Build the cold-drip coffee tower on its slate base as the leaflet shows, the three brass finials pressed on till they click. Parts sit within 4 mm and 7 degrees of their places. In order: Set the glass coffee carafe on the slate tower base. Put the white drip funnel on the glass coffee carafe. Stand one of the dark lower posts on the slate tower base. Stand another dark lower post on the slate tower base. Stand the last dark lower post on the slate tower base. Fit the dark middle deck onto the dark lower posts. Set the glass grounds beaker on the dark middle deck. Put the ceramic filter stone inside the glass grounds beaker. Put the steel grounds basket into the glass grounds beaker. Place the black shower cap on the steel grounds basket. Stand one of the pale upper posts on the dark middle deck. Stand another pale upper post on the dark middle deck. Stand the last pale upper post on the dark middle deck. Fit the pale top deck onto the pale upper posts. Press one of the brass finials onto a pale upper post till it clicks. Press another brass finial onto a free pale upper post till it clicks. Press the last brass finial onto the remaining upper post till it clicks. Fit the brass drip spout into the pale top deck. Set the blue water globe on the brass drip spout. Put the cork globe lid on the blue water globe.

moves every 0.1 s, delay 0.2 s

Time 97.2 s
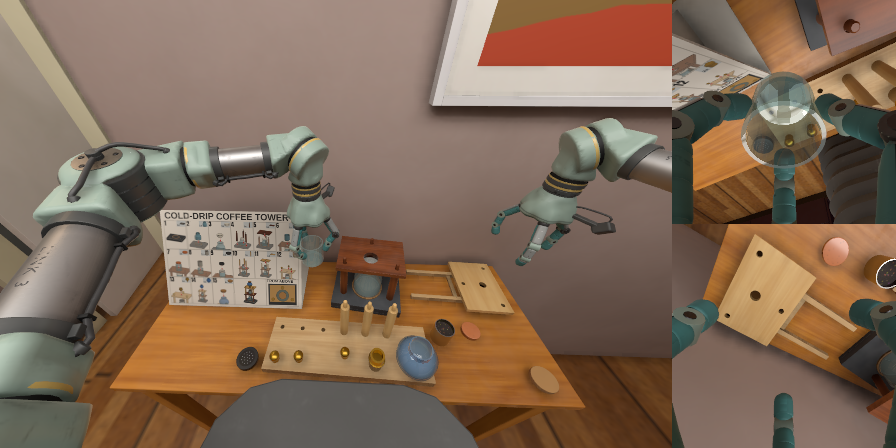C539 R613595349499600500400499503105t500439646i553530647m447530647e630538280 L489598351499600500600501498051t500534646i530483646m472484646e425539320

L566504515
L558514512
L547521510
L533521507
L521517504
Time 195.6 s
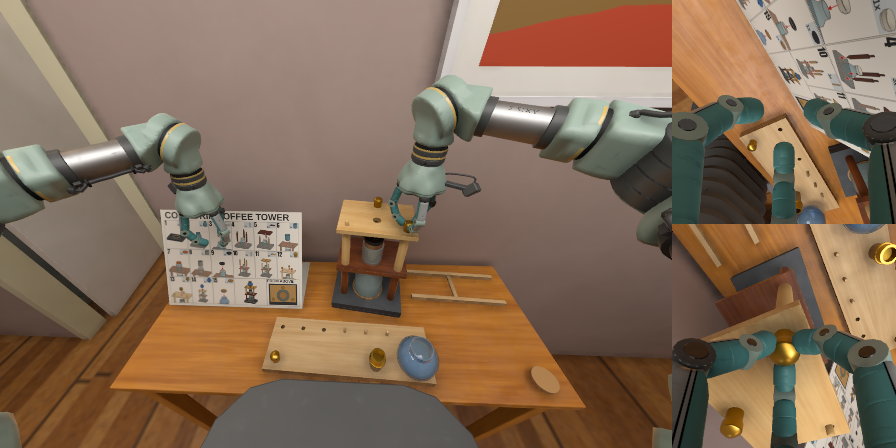C539 R544580351499600500412500453015t500485644i514508644m486509645e598526305 L426594353500600500502500600036t500526647i523487647m477487647e384538296

hold
R501501498t500517491i478488486m522487486 L503502496t500501500i501499500m499500500
R501500498t500499500i499500500m501500500 L508507490
Rt500499500i501500500m499500500 L515515481
R501499498t500498500i502501500m498501500 L523524471
Rt500497500i502501500m498501500 L529531463
R501498499t500497500i503502500m498501500 L534535458
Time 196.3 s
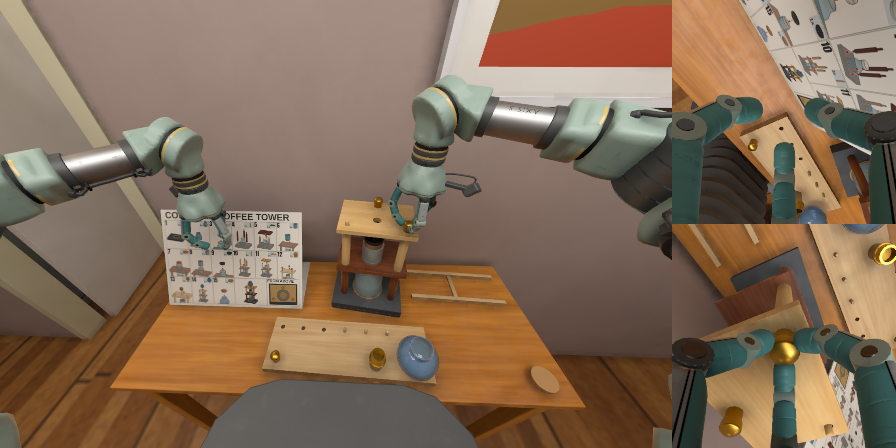C539 R544580350499600501412500453019t500483645i515508645m484510646e599526305 L428596351500600500502500600038t500526647i523487647m477487647e384540296

R501493499m498501500 L535537455
R501484499 L535538454
R507477498t500499500i502501500m498501500 L535539455
R517472499t500497501i503502501m497501501 L535539455
R534478499t500496501m497501501 L535540456
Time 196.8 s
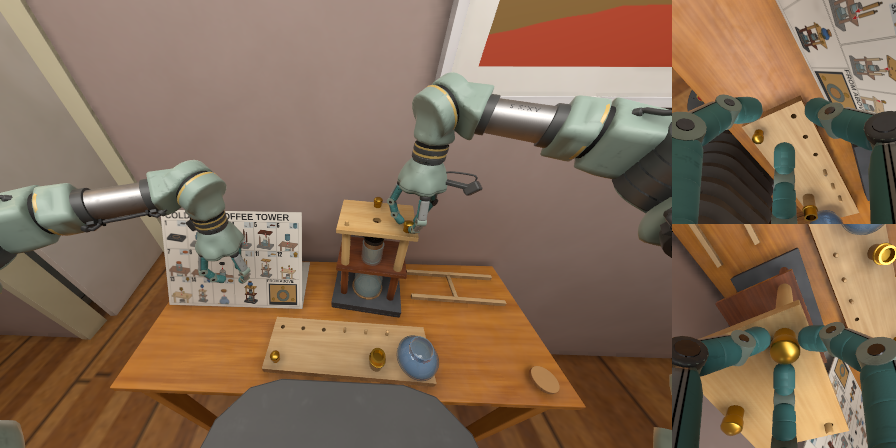C539 R544579350499600500412500453026t500480645i518510645m481511646e598525305 L441611335499600501502499600038t500526647i524486647m476487647e382548296

R551489499t500496501i502502501 L535540456
R564503498t500497501i502501501m499501500 L533540457
R570514497500500499500m499501500 L532539460
R571522496 L527536465
R570526495 L522532472
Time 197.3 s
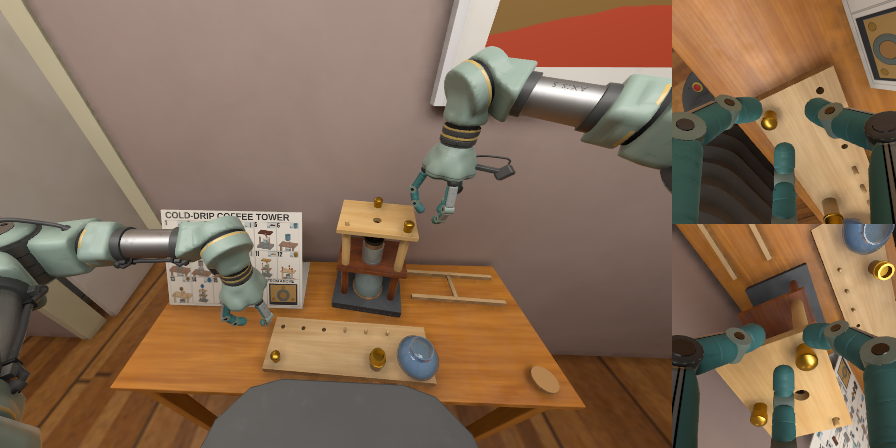C539 R557572351499600501412500453034t500475646i521513646m478512646e606522299 L455627318499600500502500600038t500526647i524486647m476487647e387559301

R568528495 L515526480
R568529495 L509520487
R566529496 L505512492
R565528496
R559526496
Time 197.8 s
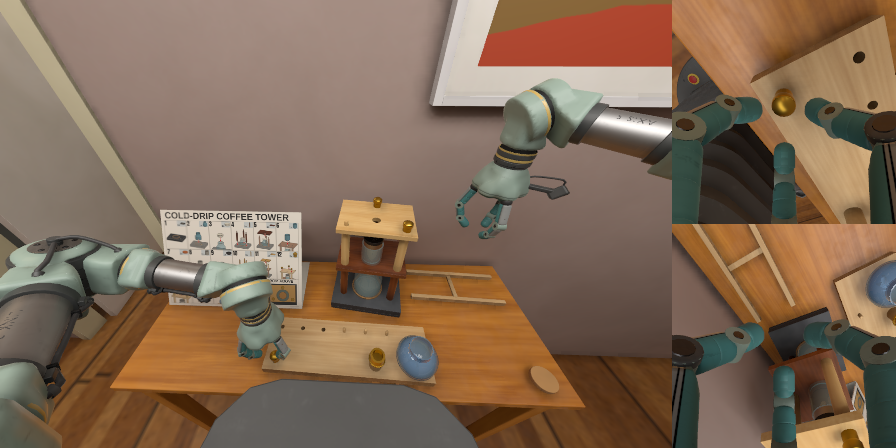C539 R585582350500600500412500452035t500474646i522513647m478513646e621529288 L463640307499600500502500600038t500526647i524486647m476487647e394570306

R551522496499500499500
R539517497
R526511498
R515506498
hold
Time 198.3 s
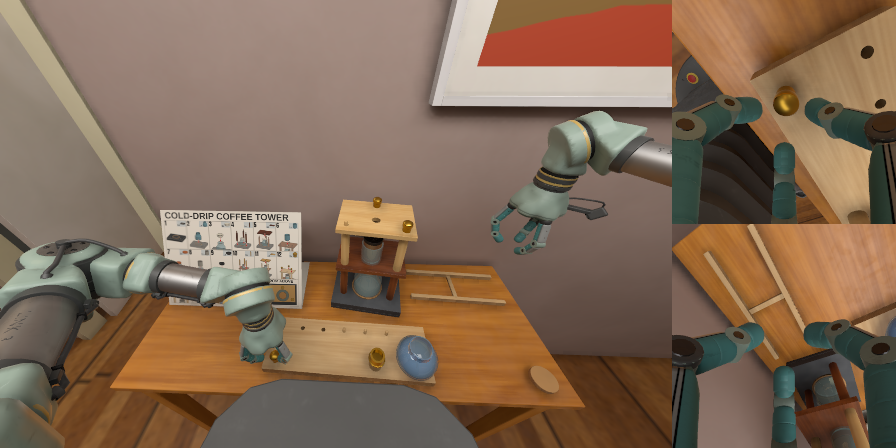C539 R610594349500600499412500452035t500474646i522513647m478513646e629536281 L463642306500600500502500600038t500526647i524486647m476487647e394572306

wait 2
R499498499
hold
L499501499
L499508500500501499500
L499517501
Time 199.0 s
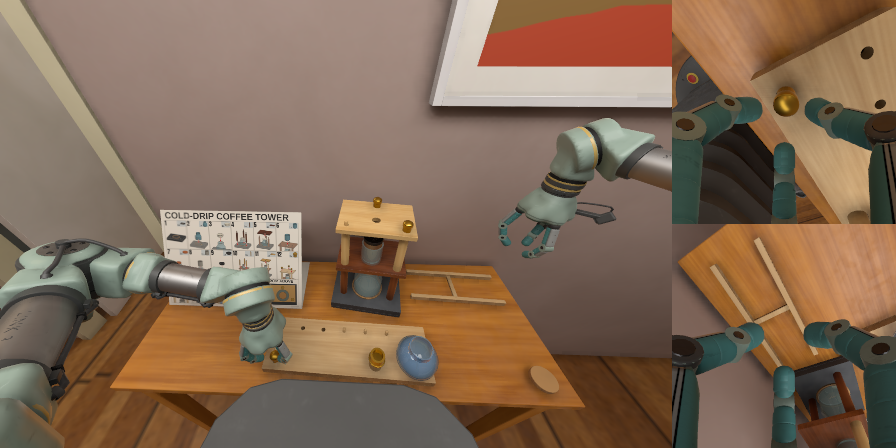C539 R613595349501600499412500452035t500474646i522513647m478513646e630537280 L463642307500600500502500600038t500526647i524486647m476487647e394572306

L499520501
L499518500t500495500i496502500m504502500
L500511499t500488500i489506500m511506500
L500506499t500495498i495503498m505503498
Lt500484492i480512489m520511489
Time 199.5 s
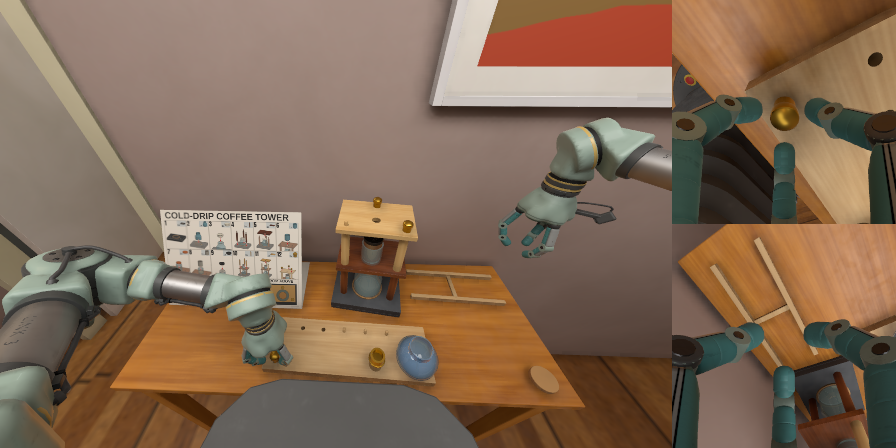C539 R613595349501600499412500452035t500474646i522513647m478513646e630537280 L463648307500600500503500600036t500525647i523487647m477487647e394575305

Lt500496500i498501500m504502500
Lt500489496i486508494m514507494
L499499499t500478488i472516481m527515481
R499499499 L499500499t500468477i461523463m538522463
Lt500468477i461523462m538523463
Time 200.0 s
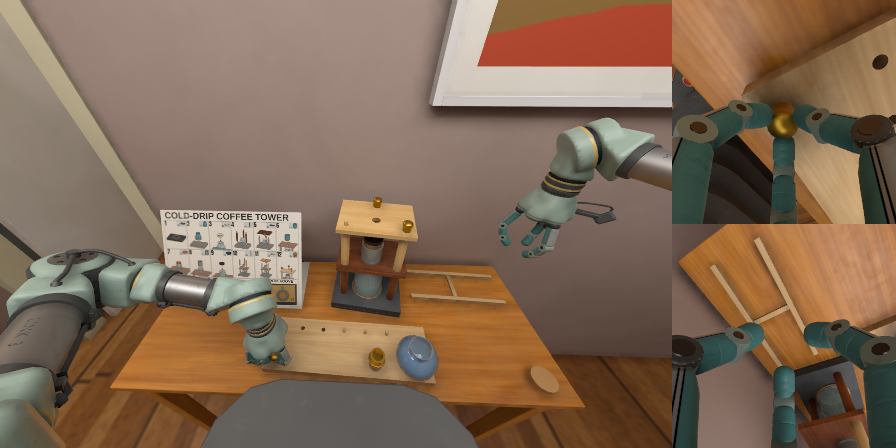C539 R613595349501600499412500452035t500474646i522513647m478513646e630537280 L464649307500600500503500600017t500516646i515491646m486491646e394576305

hold
Lm537522464
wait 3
L500500499
hold
hold
L500494500
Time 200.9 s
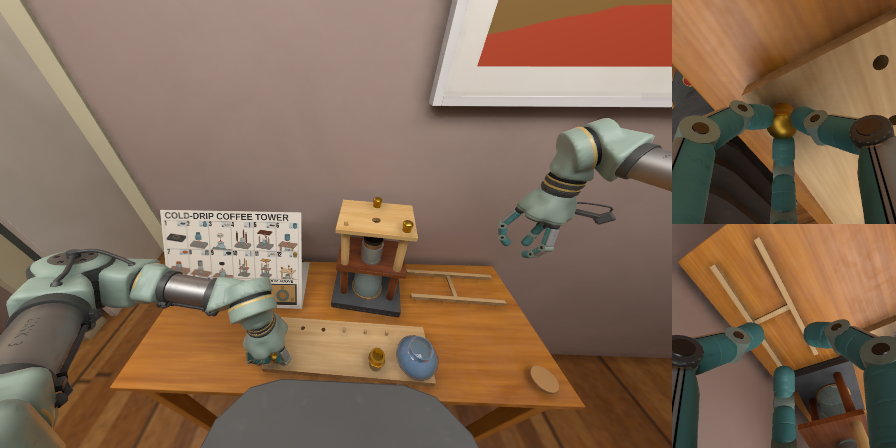C539 R613595349501600499412500452035t500474646i522513647m478513646e630537280 L464650307500600500503500600015t500514645i515491645m487492645e395577305

L501485501
L505470506
L512455512
L518445519
L523440524
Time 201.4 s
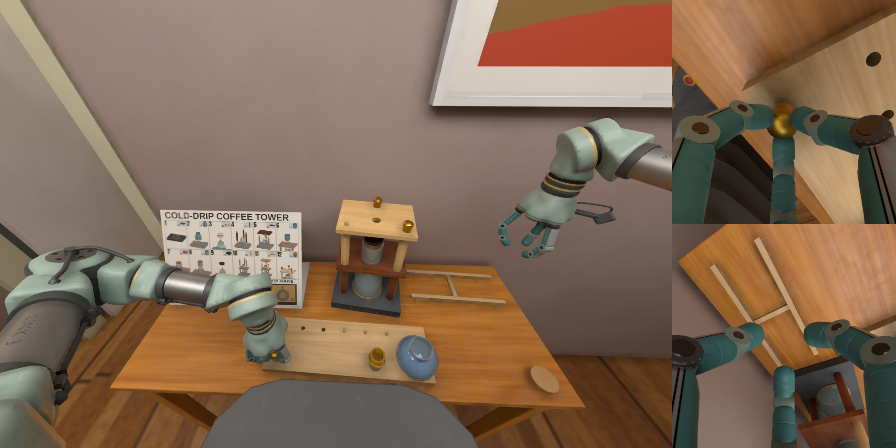C539 R613595349501600499412500452035t500474646i522513647m478513646e630537280 L464645308500600500503500600015t500514645i515491645m487492645e396572307

L526439528
L528439529
L528439529
L528439529
L528439529
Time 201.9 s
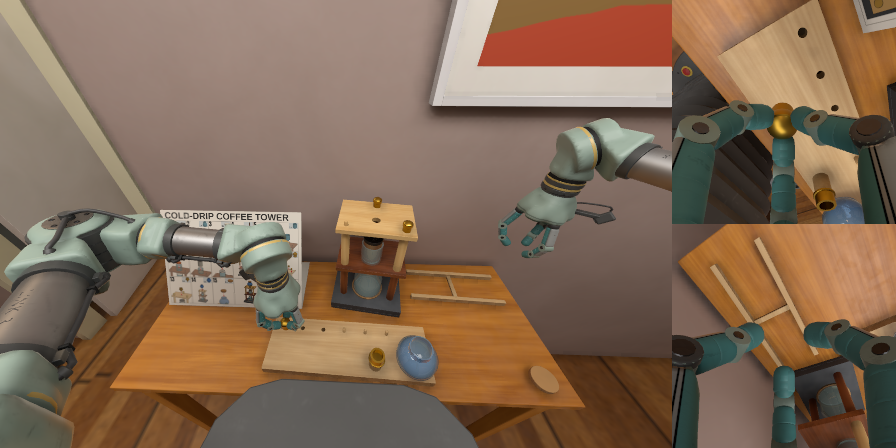C539 R613595349501600499412500452035t500474646i522513647m478513646e630537280 L474621319500600500503500600015t500514645i515491645m487492645e405557314

L528439529
L528440529
L529440530
L529441531
L530443532
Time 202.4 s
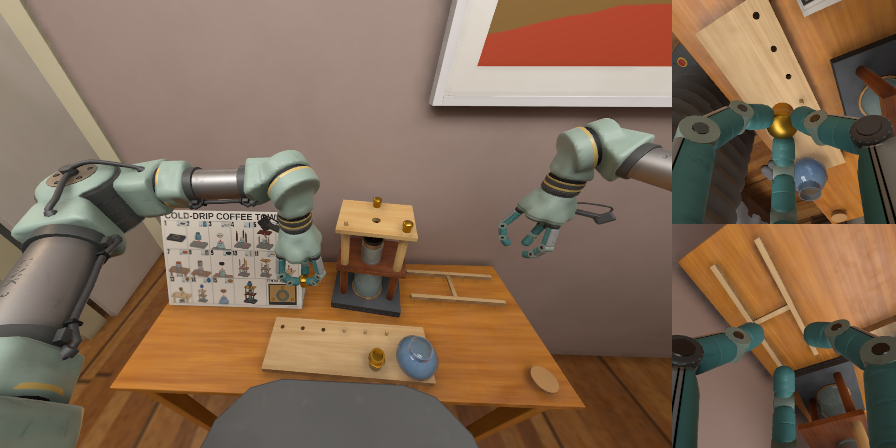C539 R613595349501600499412500452035t500474646i522513647m478513646e630537280 L486597331500600500503500600015t500514645i515491645m487492645e418540318

L532448534
L534457537
L534469538
L530484536
L523495529
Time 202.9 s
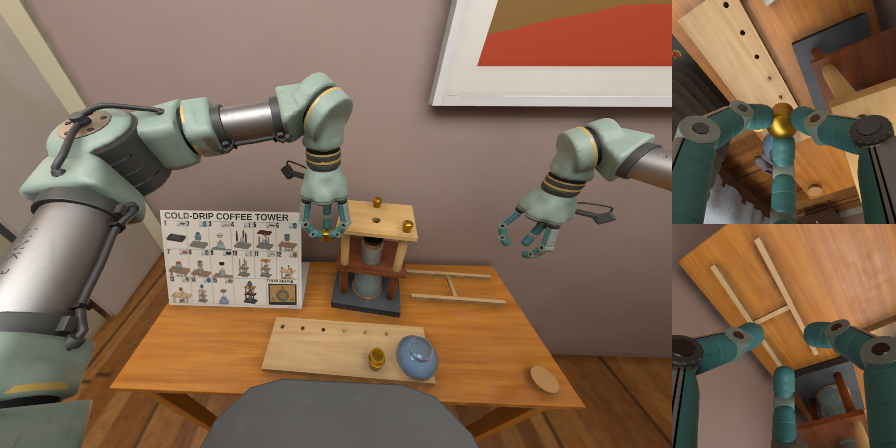C539 R613595349501600499412500452035t500474646i522513647m478513646e630537280 L499576345500600500503500600015t500514645i515491645m487492645e436525319

L515502521
L508503512
hold
hold
hold
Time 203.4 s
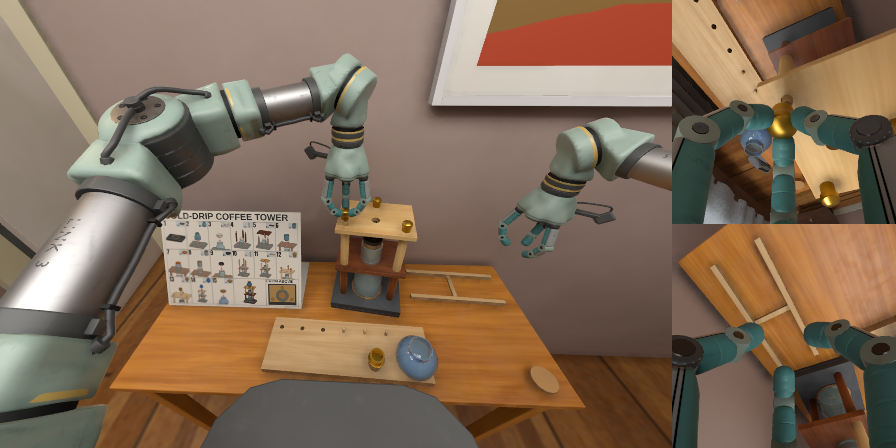C539 R613595348501600499412500452035t500474646i522513647m478513646e629537280 L507574356500600500503500600015t500514645i515491645m487492645e447525319

hold
L499500499
L499502499
L499504499499500500500
L499506498
L498506498
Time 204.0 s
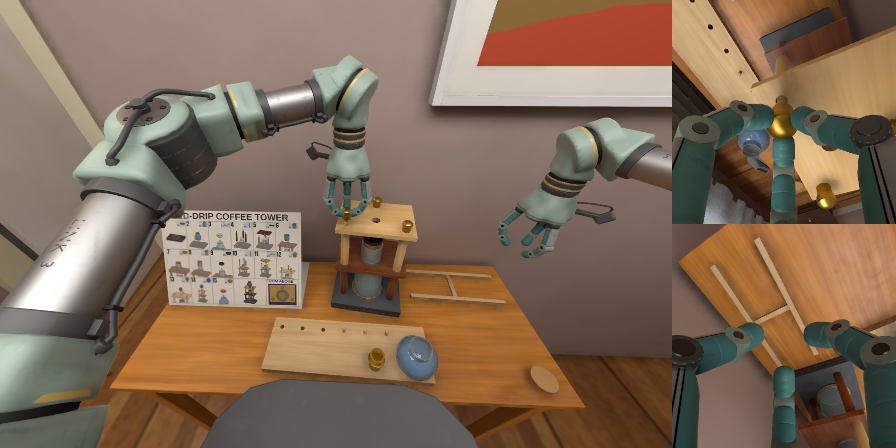C539 R613595348501600499412500452035t500474646i522513647m478513646e630537280 L508575356500600500503500600015t500514645i515491645m487492645e447525319

L498507498
L498506499
L499506499
L499506498
L499507498
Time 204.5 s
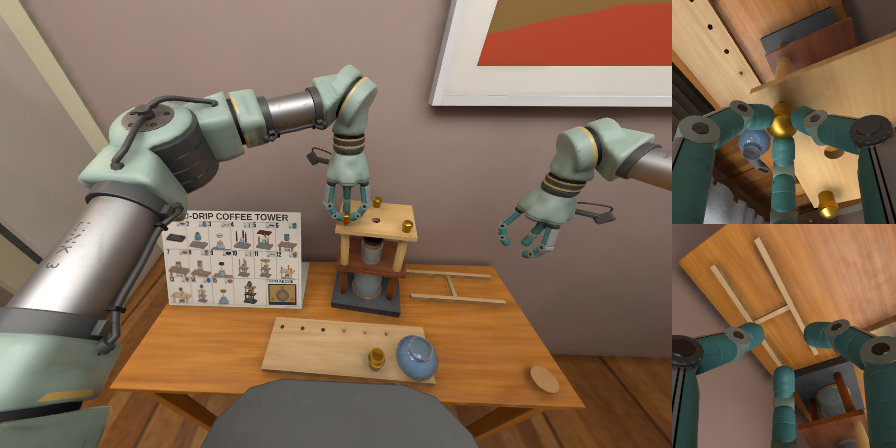C539 R613595348501600499412500452035t500474646i522513647m478513646e630537280 L507578356500600499503501600015t500514645i515491645m487492645e447527320

L499506498
L499499498
hold
hold
L499499499
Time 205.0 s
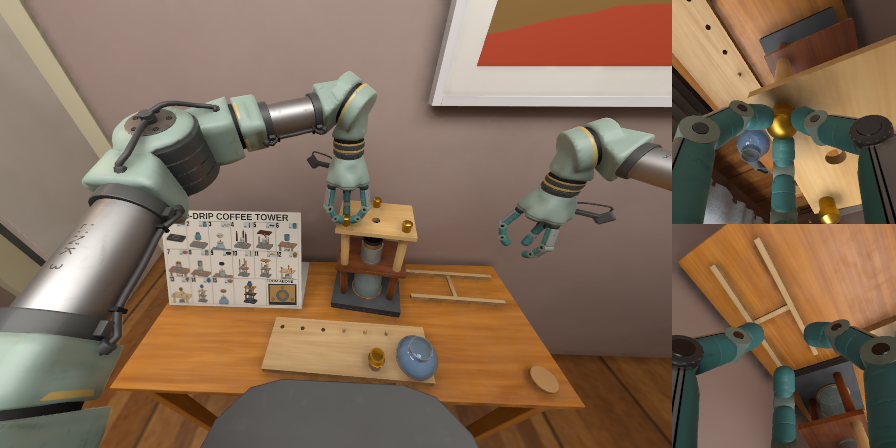C539 R613595349501600499412500452035t500474646i522513647m478513646e630537280 L507579356500600499503501600015t500514645i515491645m487492645e447528321

hold
hold
hold
L499501499
L499503499
L499505499
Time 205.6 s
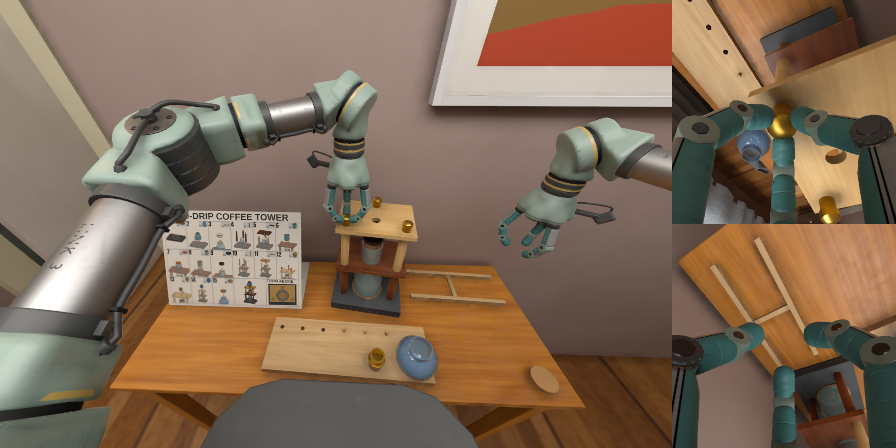C539 R613595348501600499412500452035t500474646i522513647m478513646e630537280 L508579356500600499503501600015t500514645i515491645m487492645e447528320

L499507498
L499510499
L499512499
L498514499
L498515499
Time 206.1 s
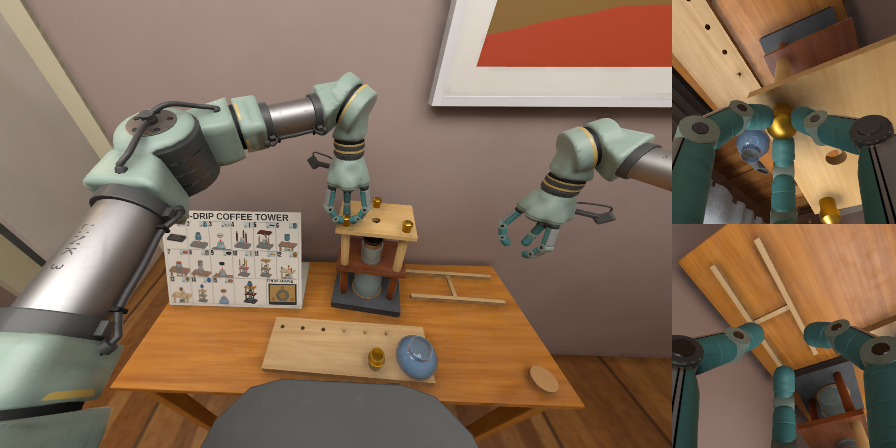C539 R613595349501600499412500452035t500474646i522513647m478513646e630537281 L508580357500600500503500600015t500514645i514491645m487492645e447529321

L498518499
L499520500i462523464
L499500500500500500500
hold
hold
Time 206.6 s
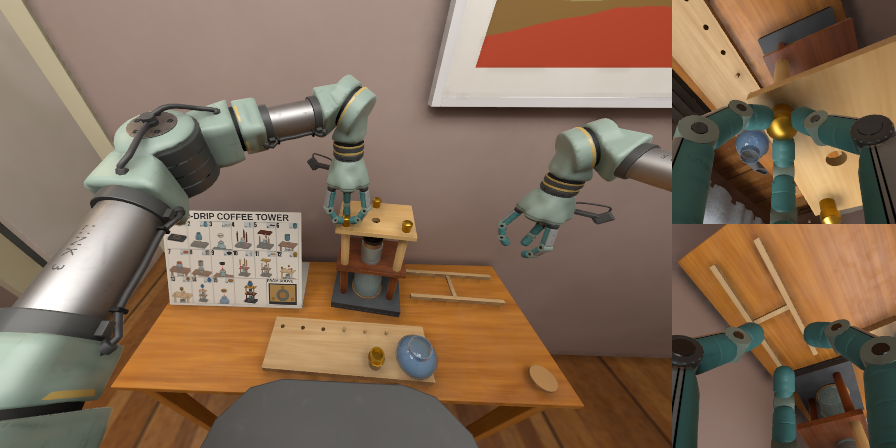C539 R613595349501600500412500452035t500474646i522513647m478513646e629537282 L508580357501600500502499600015t500514644i515491644m487492644e447529322

hold
hold
hold
hold
R498499499t500496500i503502500m497502500 L499501499499500500500t500474484i467519474m532519474
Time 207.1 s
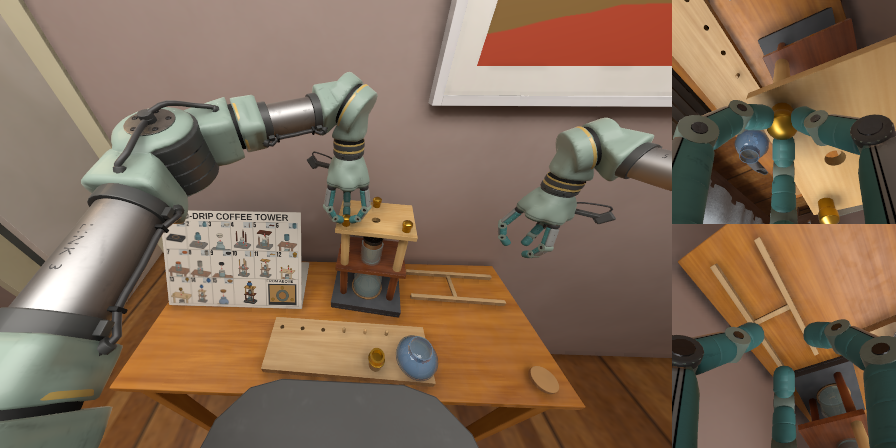C539 R613595349501600499412500452035t500474646i522513647m478513646e630537280 L508580356500600500502500600015t500514644i515492645m487492644e446528320

R491502496t500494500i505503500m495503500 L499500499t500489495i486508493m514508493
R482505491i505503500 Lt500501500i500500501m500500501
R466511482500499500500t500497500 L499500498t500502500i501499500m499499500
R453515476500497500500 L498499498t500503499i502499499m498499499
R443520471500496500500 Lt500503499i502498499m497498499
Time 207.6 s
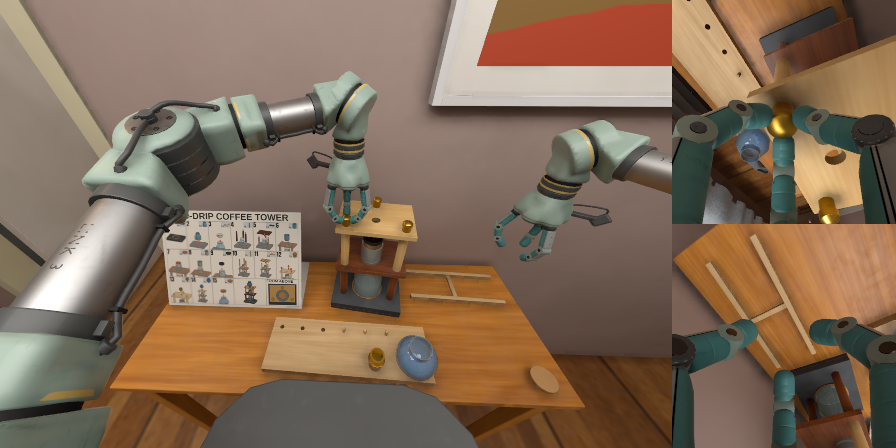C539 R610596347501600499412500452046t500469646i527515647m473515646e630537280 L508580356500600499502501600019t500517645i516491646m486491646e447528320

R439521469500495500500 L498497499t500506500i505497500m494497500
R438522468500495500500 L498491499t500506502i505497501m494497501
R437521468500494501500 L498483499t500505502
R437522468500493501500 L491476498
R437521469500493501500 L481473497i501500501
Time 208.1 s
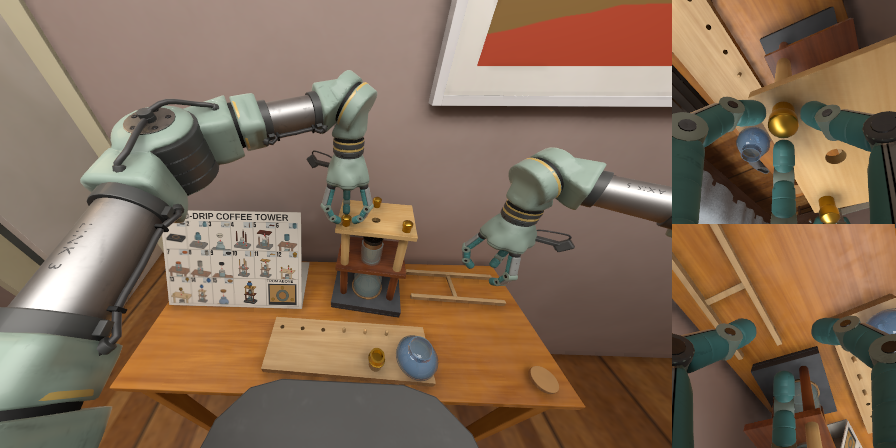C539 R585606334501600500415501447048t500468646i528516647m473516646e630542281 L507578356500600499503501600033t500524646i522487646m479488646e447527320

R437522469500493501500 L463480496m499499501
R436521469500494501500 L448490495t500501500
R436522469500494501500 L437503495
R436522469500494500500 L433512496
R437523469500494500500 L434518497
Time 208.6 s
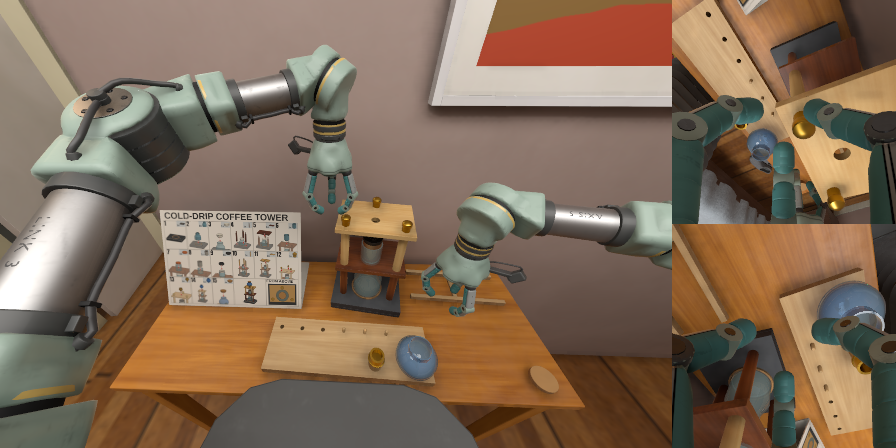C539 R562614323500600500420500440048t500468646i528516647m473516646e624546289 L496571355500600500502500600036t500526646i523487647m478487647e439522318

R439524469500494501500 L435522497
R442526470500494501500 L436524497
R447529470500495501500 L436525496
R456530474500496500500 L436525496
R466529478 L437525496
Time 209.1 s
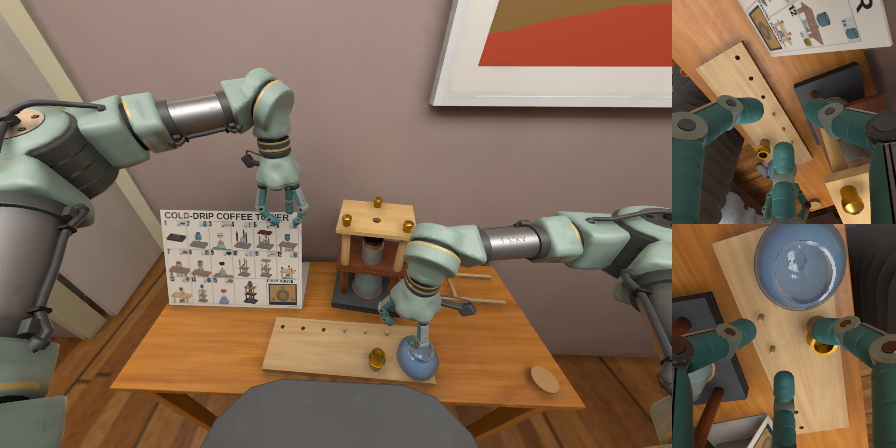C539 R536626310500600500426500433048t500468646i528516647m473516646e605556307 L467580354501600499502501600036t500526646i523487647m478487647e411528312

R477523484 L439525497
R486517489 L443524497
R494509494 L451521497
L460517497
L472512498
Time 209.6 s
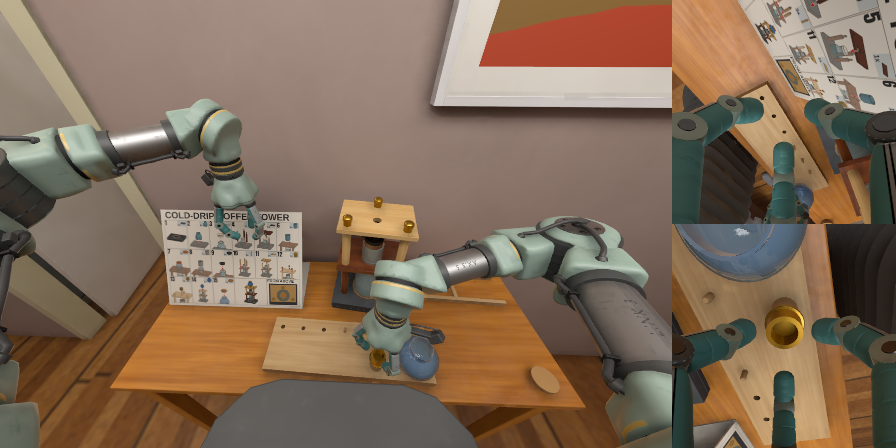C539 R526635304501600500427501431048t500468646i528516647m473516646e595564312 L445590353501600499502501600036t500526646i523487647m478487647e396534305

L481507498
R501499499 L490503499
hold
L500499499
hold
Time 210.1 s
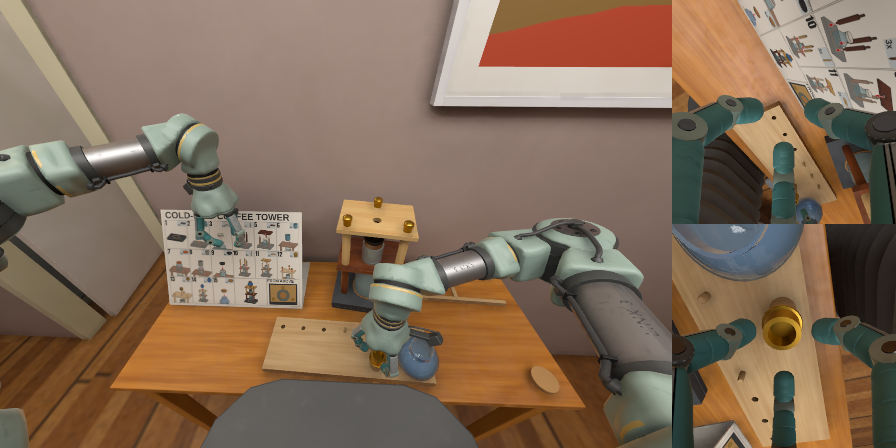C539 R526635304500600500427500431048t500468646i528516647m473516646e594565312 L435595353501600499503501600036t500526646i523487647m478487647e388537300

hold
R501508499500499501500
R501516500
R502521500
R502518500t500504500i496498500m503498500
R501512499t500512500i489494500m510494500
R500506499
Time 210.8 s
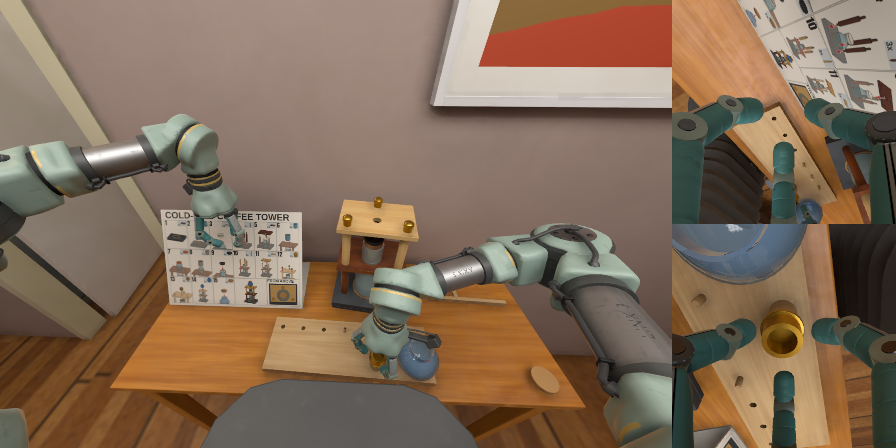C539 R526640304500600500428500431048t500468646i528516647m473516646e595569312 L435595353501600499503501600036t500526646i523487647m478487647e388537300

R500502499t500503499i495497498m505497498
Rt500506497i491495495m509495495
Rt500511495i485491492m514492493
Rt500512495m514492493
hold
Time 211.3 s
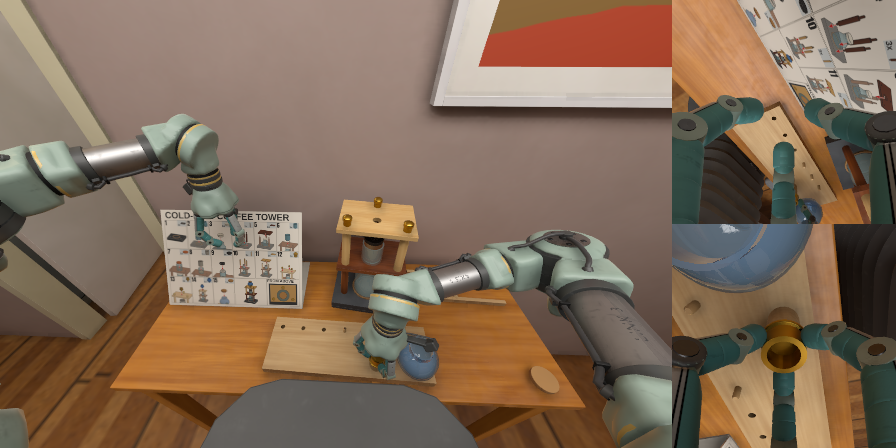C539 R526643304500600500428500431029t500477646i519511646m481511645e595570311 L435595353501600499503501600036t500526646i523487647m478487647e388537300

hold
R501494498i486492493m514492493
R501486498
R501475499
R500466501
R500456506
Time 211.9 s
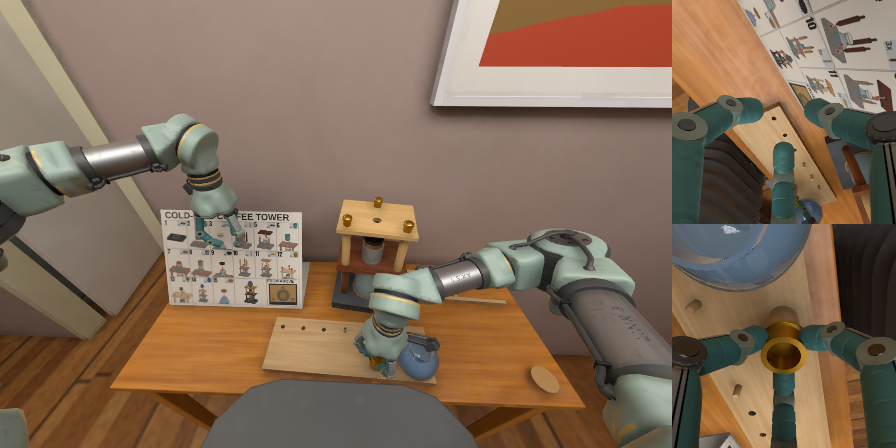C539 R526641304500600500428500431028t500478646i519511645m481511645e595570311 L435595353501600499503501600036t500526646i523487647m478487647e388537300

R500446514
R500438523
R500434529
R500433533
R500433534
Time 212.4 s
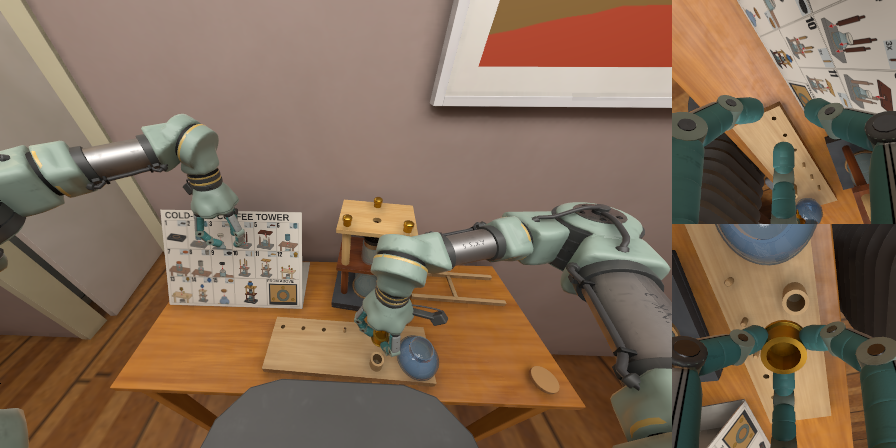C539 R526622309500600500428500431028t500478646i519511645m481511645e596558312 L435595353501600499503501600036t500526646i523487647m478487647e388537300

R500433536
R500433536
R500434536
R500434537
R500437539
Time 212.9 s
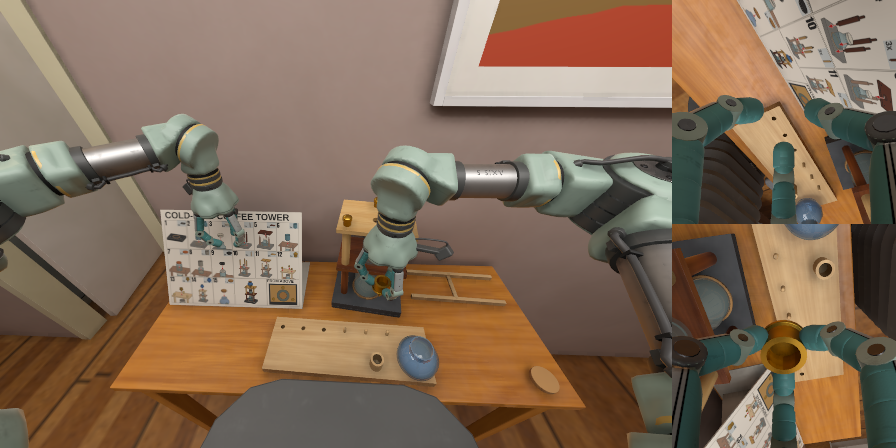C539 R526595324500600500428500431028t500478646i519511645m481511645e595539310 L435595353501600499503501600036t500526646i523487647m478487647e388537300

R500440543
R502450548501501501500
R503464554
R504482555
R505496550
